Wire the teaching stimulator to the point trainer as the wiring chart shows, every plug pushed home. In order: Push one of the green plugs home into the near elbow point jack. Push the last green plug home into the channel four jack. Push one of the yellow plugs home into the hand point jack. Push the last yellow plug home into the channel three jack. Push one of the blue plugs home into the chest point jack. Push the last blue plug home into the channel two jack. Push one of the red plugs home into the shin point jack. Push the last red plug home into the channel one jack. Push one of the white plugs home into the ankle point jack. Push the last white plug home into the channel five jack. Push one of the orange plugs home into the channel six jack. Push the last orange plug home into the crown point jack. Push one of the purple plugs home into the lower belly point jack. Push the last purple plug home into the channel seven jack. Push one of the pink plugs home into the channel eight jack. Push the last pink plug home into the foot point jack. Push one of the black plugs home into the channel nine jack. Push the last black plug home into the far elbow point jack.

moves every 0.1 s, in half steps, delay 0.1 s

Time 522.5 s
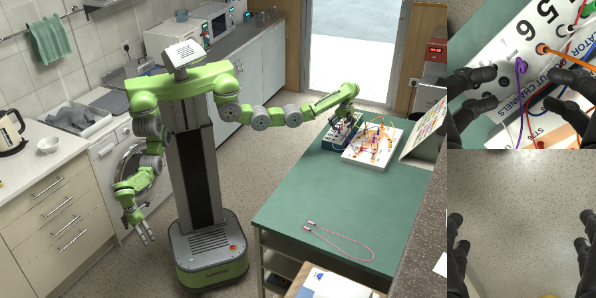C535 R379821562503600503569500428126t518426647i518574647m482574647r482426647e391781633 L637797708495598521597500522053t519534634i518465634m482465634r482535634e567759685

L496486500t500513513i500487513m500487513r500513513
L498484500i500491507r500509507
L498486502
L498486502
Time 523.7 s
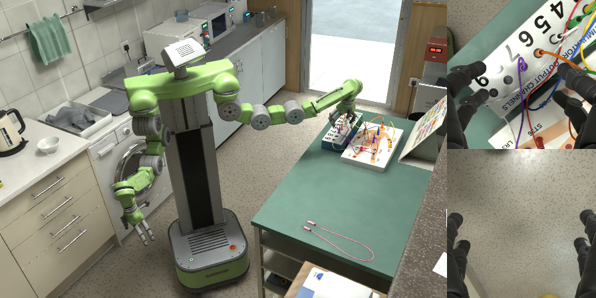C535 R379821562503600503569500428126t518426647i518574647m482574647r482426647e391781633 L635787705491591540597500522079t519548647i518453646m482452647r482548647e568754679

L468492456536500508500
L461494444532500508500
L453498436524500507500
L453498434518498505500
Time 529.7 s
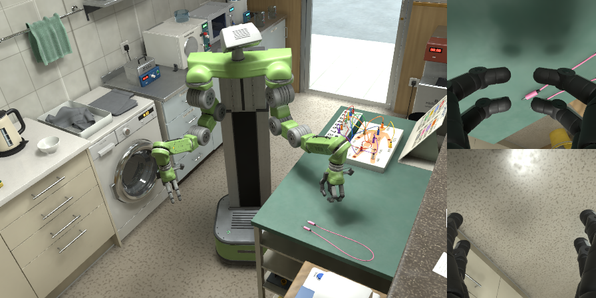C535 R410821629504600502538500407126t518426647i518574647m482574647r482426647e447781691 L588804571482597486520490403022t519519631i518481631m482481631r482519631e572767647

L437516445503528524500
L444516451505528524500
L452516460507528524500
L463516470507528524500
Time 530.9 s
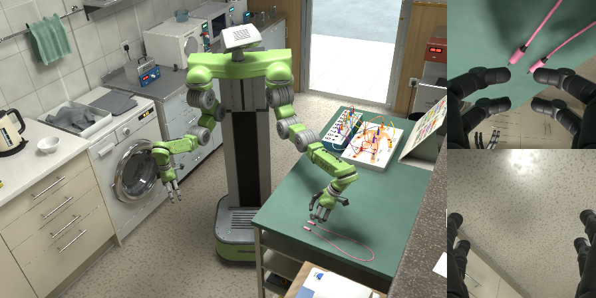C535 R410821629504600502538500407126t518426647i518574647m482574647r482426647e447781691 L572809558454588506487500401022t519519631i518481631m482481631r482519631e576759627

L500500502
L500500502
hold
hold
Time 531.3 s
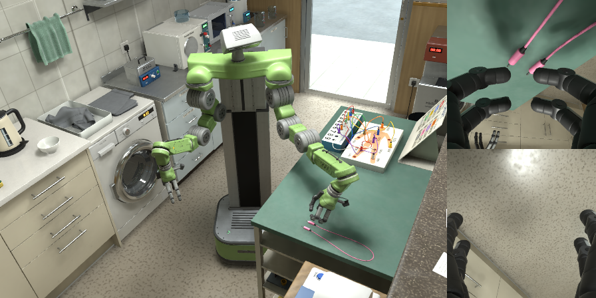C535 R410821629504600502538500407126t518426647i518574647m482574647r482426647e447781691 L572810558454588506487500401022t519519631i518481631m482481631r482519631e576759627

hold
L488516507501502512500
L479534511505506526500
L482540509504508530500
L488538507505506528500
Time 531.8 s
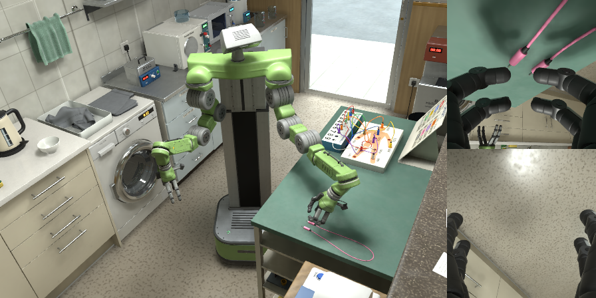C535 R410821630504600502538500407126t518426647i518574647m482574647r482426647e447781691 L569815559443582510484501401022t519519631i518481631m482481631r482519631e578761625

L492534506503504524500
L496526504501504522500
L500512504501502514500
L500502504
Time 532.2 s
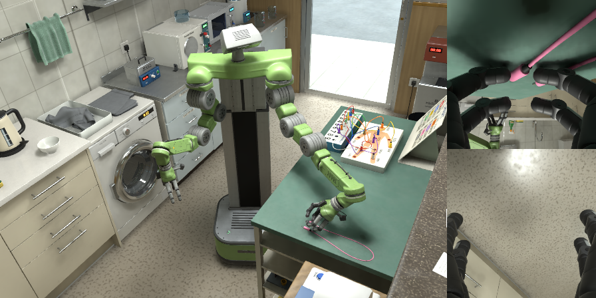C535 R410821629504600502538500407126t518426647i518574647m482574647r482426647e447781691 L567821560430570514480500402021t519519630i518481631m482481631r482519631e583760620

hold
hold
Re498498498 L494502506e494524508
L492502508t499501500
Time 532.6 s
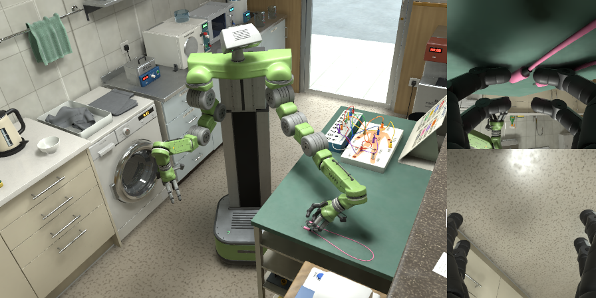C535 R410821629504600502538500407126t518426647i518574647m482574647r482426647e447781691 L567821560429569514480500402021t519519630i518481630m482481631r482519631e582762621

L492502506t499501501
Lt500495501i500504501m500505500r500495500
Li500504501
Li500504500m500505500r500495500
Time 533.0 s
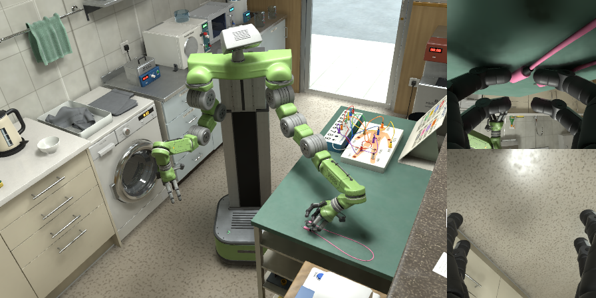C535 R410821630504600502538500407126t518426647i518574647m482574647r482426647e447781691 L566821560429569514481500402017t518516631i518483630m482483631r482517631e582763622

Lt500497500i500505500m500505500r500495500
Li500505500m500505500r500495500
Lt500497500i500505500m500505500r500495500
Lt500502500i500499500m500505500r500495500
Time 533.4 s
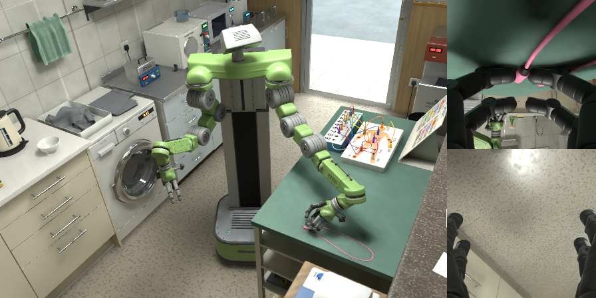C535 R410821629504600502538500407126t518426647i518574647m482574647r482426647e447781691 L566821560429569514481500402010t518513631i518487631m482489631r482511631e582763622

Lm500505500r500495500
Lt500500499i500501500m500503500r500497500
Lt500496499i500507498m500505497r500496497
Lt500492496i500512494m500510493r500491493
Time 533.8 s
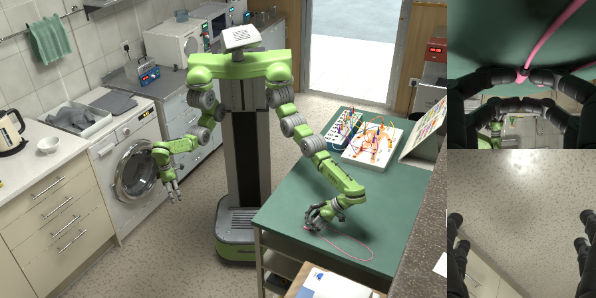C535 R410821629504600502538500407126t518426647i518574647m482574647r482426647e447781691 L566821560429569514481500402010t518514630i518487630m482493631r482507631e582763622

Lt500490495i500516491m500513490r500487490
L500498504
L500490504t500490496i500516491m500513492r500487492
L498480504t500492496i500514492m500511493r500489493
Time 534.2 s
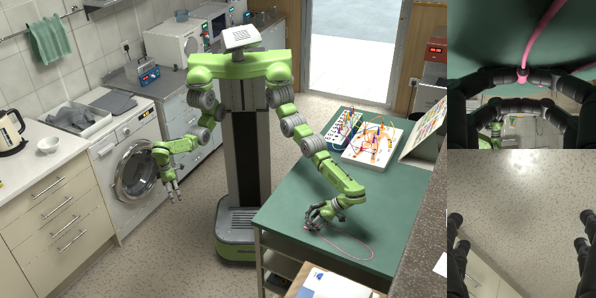C535 R410821629504600502538500407126t518426647i518574647m482574647r482426647e447781691 L566821560429569514481500402006t518512630i518489630m482494629r482506629e582763622

Re500498498 L498470504t500495498i500509495m500507497r500493497e498498504
L498460504t500496498i500508495m500505497r500495497e498492506
L498452504i500509495m500506497r500494497e498482500
L498458502i500508495m500505497e500478498
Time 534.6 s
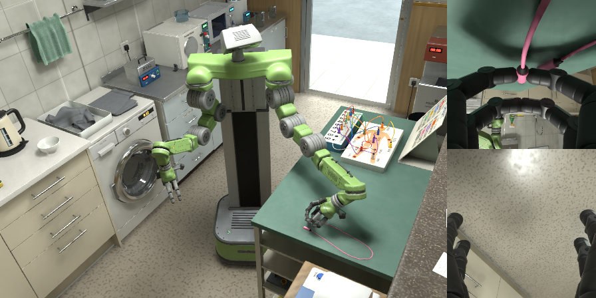C535 R410821629504600502538500407126t518426647i518574647m482574647r482426647e447780691 L566812560429569514481500402006t518511630i518489631m482494630r482506630e581761623

hold
hold
L500498504
hold
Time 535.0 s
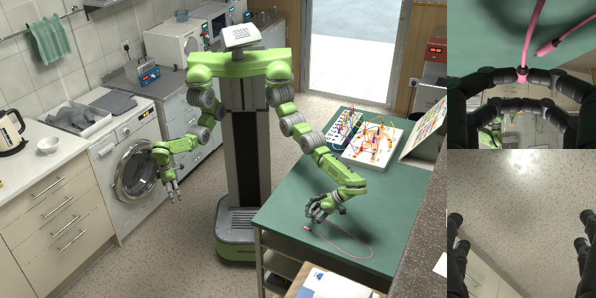C535 R410821629504600502538500407126t518426647i518574647m482574647r482426647e447780691 L566810560429569514481500402006t518511630i518489631m482494630r482506630e581759623

hold
hold
hold
L498498504
hold
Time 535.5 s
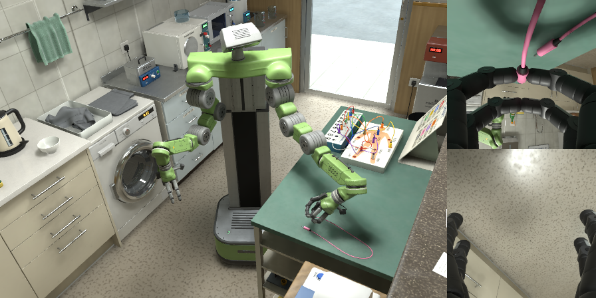C535 R410821629504600502538500407126t518426647i518574647m482574647r482426647e447780691 L566810560429569514481500402006t518511630i518489631m482494630r482506630e581759623

hold
hold
L502484502495498490500
L504472500487494481500
L506466500483492475500i500509495m500506497
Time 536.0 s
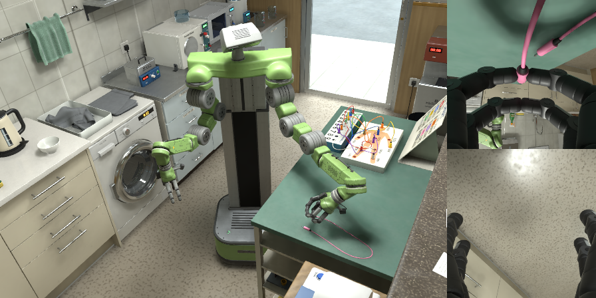C535 R410821629504600502538501407126t518426647i518574647m482574647r482426647e447780691 L567808560433573511482498402006t518511630i518489631m482494630r482506630e579761626

L510466500481490471500m500505497
L512468499482490469500t500495498i500510494m500507496r500493496
L514472499482490469500t500494497i500512493m500508495r500491495
L514476497482492469500t500493496i500513492m500510494r500490494
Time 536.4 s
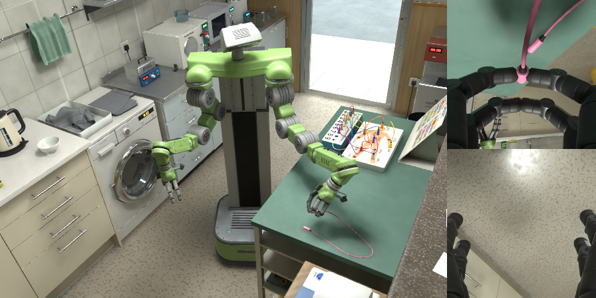C535 R410821630504600502538500407126t518426647i518574647m482574647r482426647e447780691 L569802559451587495488487402006t518511630i518489631m482494630r482506629e574766634

L514482497482492469500t500492496i500514491m500511493r500489493
L510488499482490469500t500493496i500513492m500510494r500490494
L504492500482492469500t500496498i500508495m500505497r500495497
L502496502489496481500
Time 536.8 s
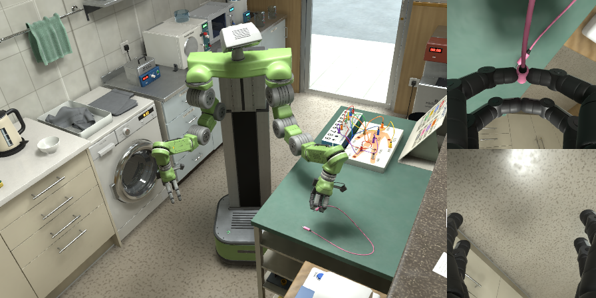C535 R410821629504600502538501407126t518426647i518574647m482574647r482426647e447780691 L573799558473594478490475404006t518511630i518489631m482494630r482506629e569774639

L500498502496498494500
hold
hold
hold
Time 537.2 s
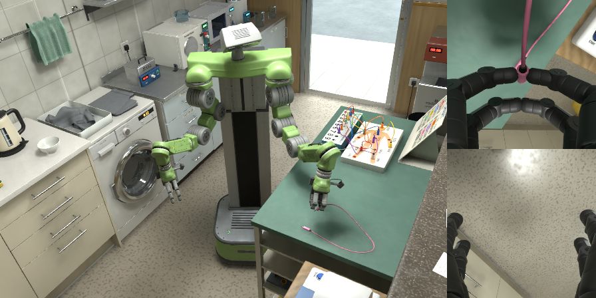C535 R410821629504600502538500407126t518426647i518574647m482574647r482426647e447780691 L573799557479594475490472404006t518511630i518489631m482494630r482506630e568775639

hold
B498500500
B494501500
B487503500
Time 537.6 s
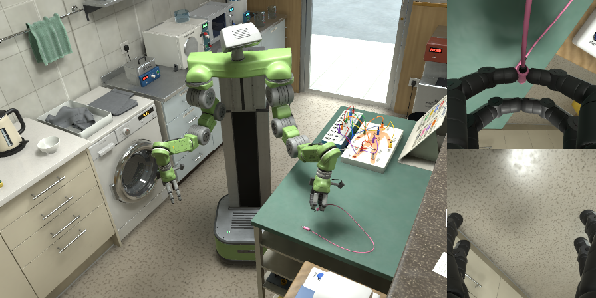C535 R410821630504600502538501407126t518426647i518574647m482574647r482426647e447780692 L573799558479594475490472404006t518511630i518489631m482494630r482506630e568775640

B479504500
B472505500
B466507500
B460508500
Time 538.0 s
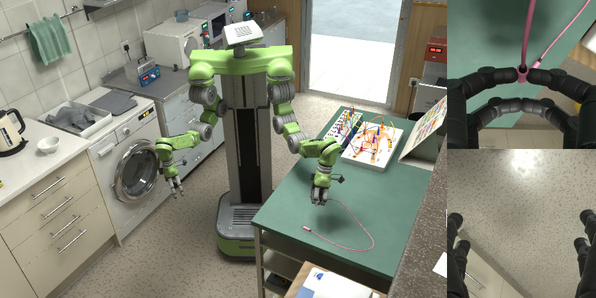C535 R414821644504600502538500407126t518426647i518574647m482574647r482426647e451780704 L578798572479594475490472404006t518511630i518489631m482494630r482506630e572775652

B455509500
B450510500
B445511500
B440512501
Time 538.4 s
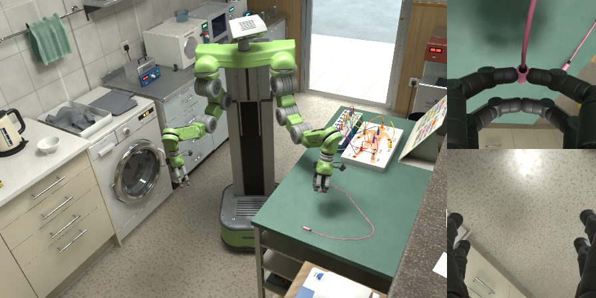C535 R421821663504600502538501407126t518426647i518574647m482574647r482426647e458780725 L584799591479594475490472404006t518511630i518489631m482494630r482506630e579775673

B437512501
B434513500
B433513500
B432513500
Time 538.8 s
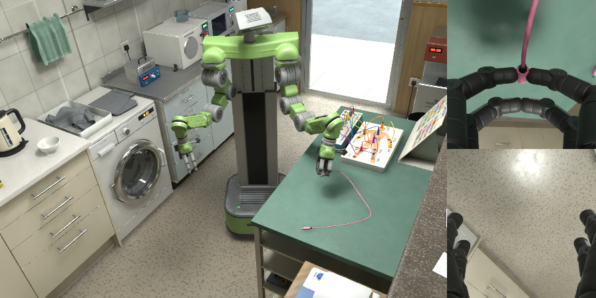C535 R430821691504600502538500407126t518426647i518574647m482574647r482426647e467780752 L593798619479594475490472404006t518511630i518489631m482494630r482506630e588775701

B430514500
B430514500
B431513500
B433513500
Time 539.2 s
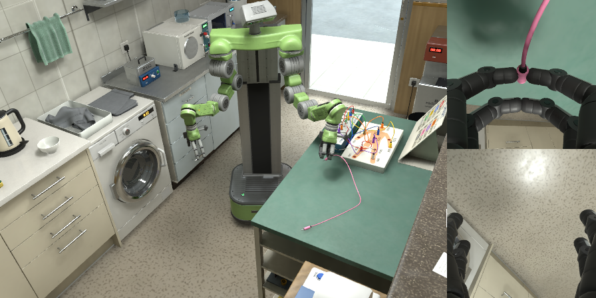C535 R440821721504600502538500407126t518426647i518574647m482574647r482426647e477780783 L603799649479594475490472404006t518511630i518489631m482494630r482506630e598775731

B436513500
B438512500
B441512501
B446511501
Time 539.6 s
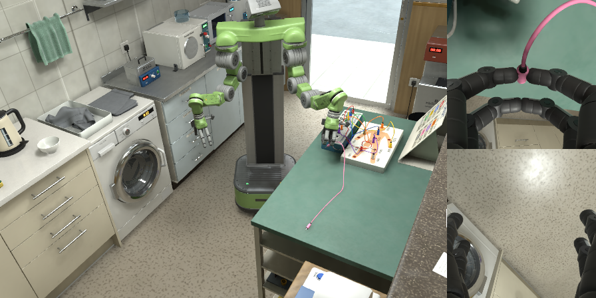C535 R448821748504600502538500407126t518426647i518574647m482574647r482426647e485780809 L612799676479594475491472404006t518511630i518489631m482494630r482506630e607775758

B451510500
B455509500
B461507500
B468506500
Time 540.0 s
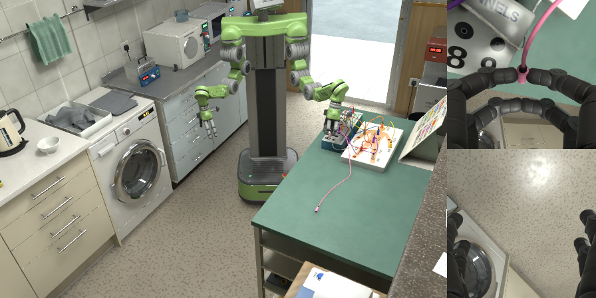C535 R455821769504600502538500407126t518426647i518574647m482574647r482426647e491780828 L619799697479594475491472404006t518511630i518489631m482494630r482506630e613775777

B475505500
B481504500
B488502500
hold
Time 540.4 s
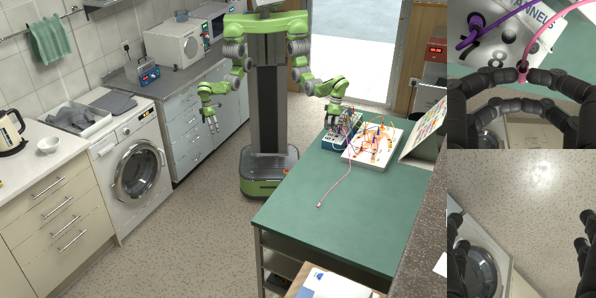C535 R458821776504600502538500407126t518426647i518574647m482574647r482426647e494780837 L621798705479594475491472404006t518511630i518489631m482494630r482506630e616775786

hold
hold
hold
hold
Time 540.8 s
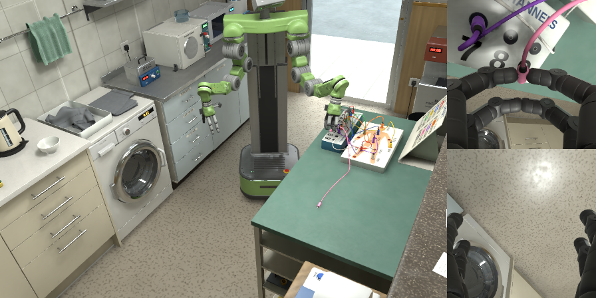C535 R457821775504600502538501407126t518426647i518574647m482574647r482426647e494780837 L621799704479594475491472404006t518511630i518489631m482494630r482506630e616775786

hold
Lt500497499i500509494
hold
hold
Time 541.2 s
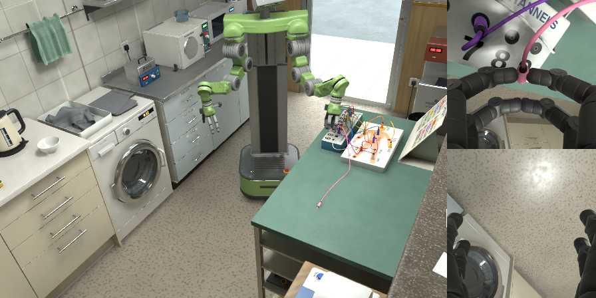C535 R457821776504600502538500407126t518426647i518574647m482574647r482426647e494780837 L621799704479594475491472404006t518512631i518489630m482494630r482506630e616775786

L502486502502498494500
L506474502505494488500
L506476500509490480500
L504484498513488473500
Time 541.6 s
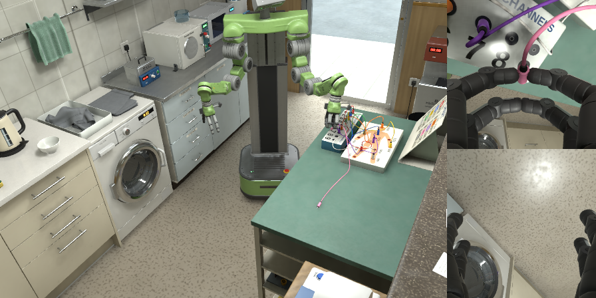C535 R457821776504600502538500407126t518426647i518574647m482574647r482426647e494780837 L622795704488597478493477403006t518512631i518490630m482494630r482506630e614771784

L506490498516486469500
L508490500514486467500t500494497i500509495m500507496r500493496
L510492500512486467500t500495497m500506496
L510496500512484467500t500494496i500510494m500507495
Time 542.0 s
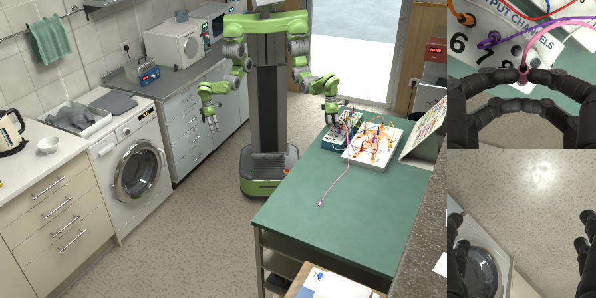C535 R457821776504600502538500407126t518426647i518574647m482574647r482426647e494780837 L625793704517598489500489401006t518512631i518490630m482494630r482506629e608767779

L510498500512484467500t500493495i500511493m500509494r500491494
L510500500512486467500t500494497i500510495m500507496r500492496
L512502501512486467500t500495498i500508496m500506497r500494497
L512504501510486466500t500494497i500510495m500507496r500492496
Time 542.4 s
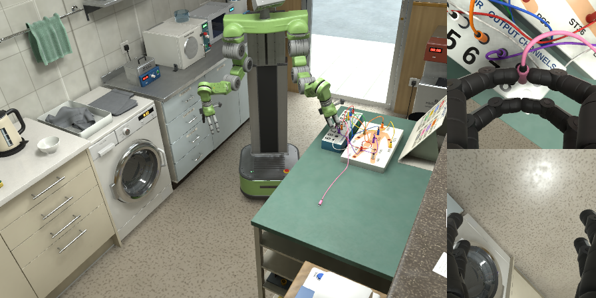C535 R457821776504600502538500407126t518426647i518574647m482574647r482426647e494780837 L628794704539592500509497400006t518512631i518490630m482494630r482506630e602766775

L510506500510488464500t500493495i500511493m500509494r500491494
L508512500508488466500t500492494i500513492m500510493r500489493
L508520502505490470500t500491494i500514491m500512492r500488492
L508526502505492478500t500490493i500515490m500513491r500487491
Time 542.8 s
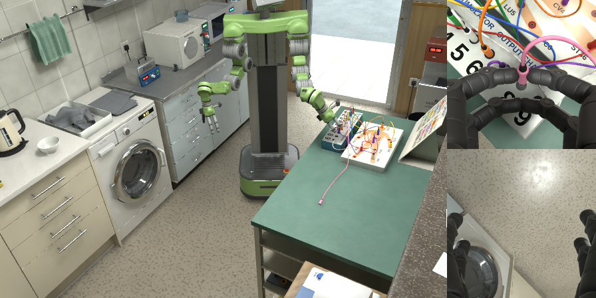C535 R457821776504600502538500407126t518426647i518574647m482574647r482426647e494780837 L631796703559580510517500402006t518512631i518490630m482494630r482506629e597769771

L506518502503496488500t500492495i500513492m500511493r500489493
Lt500495497i500509495m500507496r500493496
Lt500496497i500507496m500505497r500495497
hold
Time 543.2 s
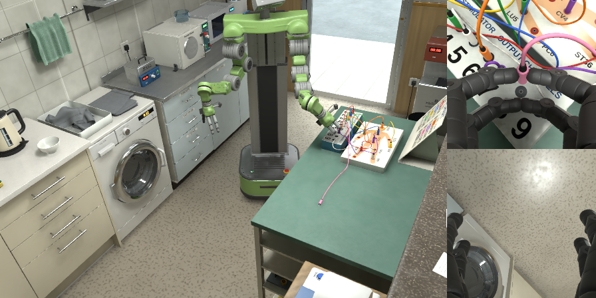C535 R457821776504600502538500407126t518426647i518574647m482574647r482426647e494780837 L632799704563576512519500402006t518512631i518490630m482494630r482506629e597770771

L498500502t500496498
L494510502i500505497m500503498r500496498
L492520502t500497499i500504498r500497499
L492526502m500502499r500498499
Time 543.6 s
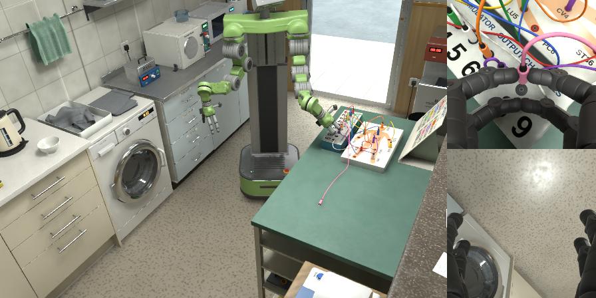C535 R457821776504600502538500407126t518426647i518574647m482574647r482426647e494780837 L631801703563576512519500402006t518512631i518490630m482494630r482506630e596771771

L494524502
L498514504t500498498i500503498m500502499
Lr500498499
L500500502
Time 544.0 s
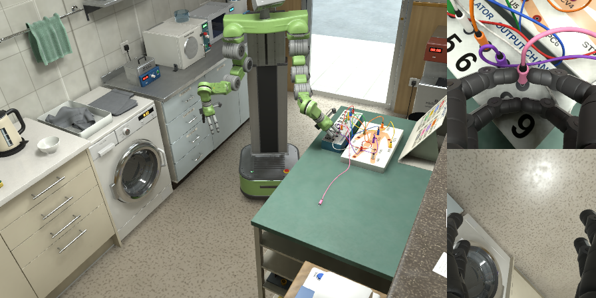C535 R457821776504600502538500407126t518426647i518574647m482574647r482426647e494780837 L630805704563576512519500402007t518512631i518489630m482494630r482506630e596773771

hold
hold
L502500502
L502504502
L500508502
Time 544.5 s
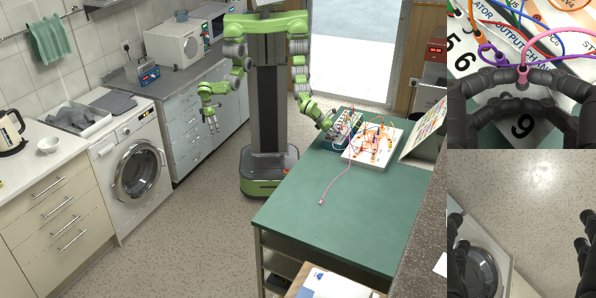C535 R457821776504600502538500407126t518426647i518574647m482574647r482426647e494780837 L630806703563577512519500402007t518512630i518489630m482494630r482506630e596773771

L500510502
L496506500498500510500
L492502500495500522500
L492500500495500528500
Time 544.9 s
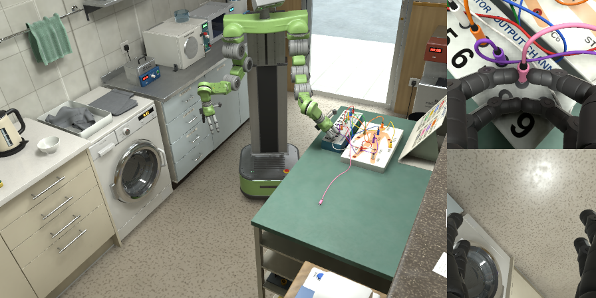C535 R457821776504600502538500407126t518426647i518574647m482574647r482426647e494780837 L629807703555583510519500402006t518512630i518489630m482493630r482506630e597773772

L494498500497500526500
L496496500497500516500
hold
hold
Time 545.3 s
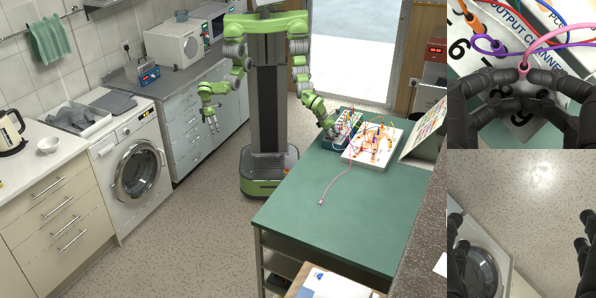C535 R457821776504600502538500407126t518426647i518574647m482574647r482426647e494780837 L628807703547588509519500402006t518512630i518490630m482493630r482506630e599771772

L498498504
L496498504
L496498502
hold
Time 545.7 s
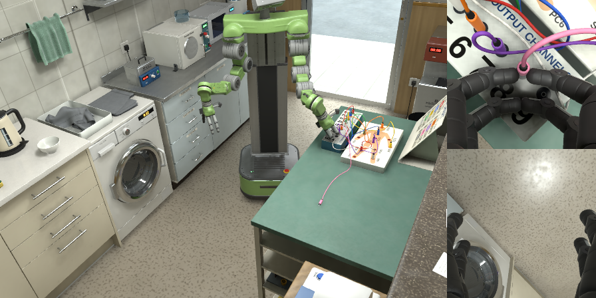C535 R457821776504600502538500407126t518426647i518574647m482574647r482426647e494780837 L627807703547588509519500402006t518512630i518490630m482493630r482506630e599771772

hold
L500502502500500506500t500497499i500504499m500503499r500497499
L500504502497500512500t500495498i500507497m500506497r500494497
L500506504497500512500t500493496i500510495m500509494r500491494
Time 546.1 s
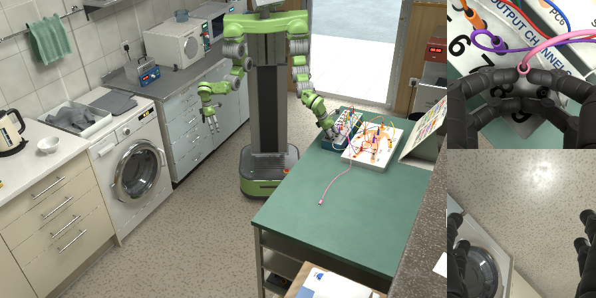C535 R457821776504600502538500407126t518426647i518574647m482574647r482426647e494780837 L627807703543590508519500402006t518512630i518489630m482494630r482506630e600770772

L500508504497500512500t500492495i500512493m500510493r500490493
L500508502497500514500t500491495i500514492m500512492r500488492
L500510502497500514500t500489494i500517490m500514491r500486491
Lt500488493i500519488m500516489r500484489
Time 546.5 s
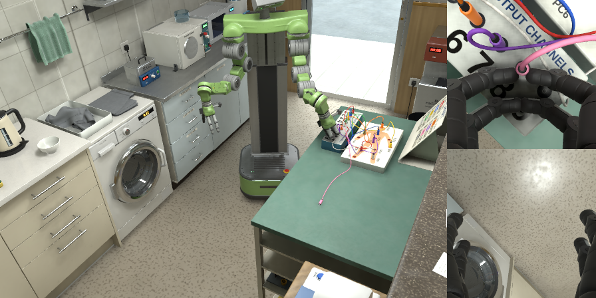C535 R457821776504600502538500407126t518426647i518574647m482574647r482426647e494780837 L626809703534594506519500402006t518511630i518489630m482494629r482506629e602770773

Lt500487491i500521486m500518487r500482487
Lt500485490i500522484m500520485r500480485
hold
hold
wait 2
